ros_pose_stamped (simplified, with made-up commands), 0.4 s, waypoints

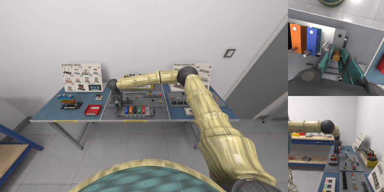R 720 102 49, 1 0 -100, 25 97 0, 25. Head -10 42. Camera 132 -14 676, 73 -13 -67, -17 -99 0
pose: {position: {x: 0.7203, y: 0.1015, z: 0.0492}, orientation: {x: 0.127, y: 0.992, z: 0.000, w: 0.005}}
gripper: {position: 0.0252}
head: {pan: -0.169, tilt: 0.733}

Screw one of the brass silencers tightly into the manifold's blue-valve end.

pose: {position: {x: 0.7212, y: 0.1008, z: 0.0499}, orientation: {x: -0.280, y: 0.960, z: -0.001, w: 0.005}}
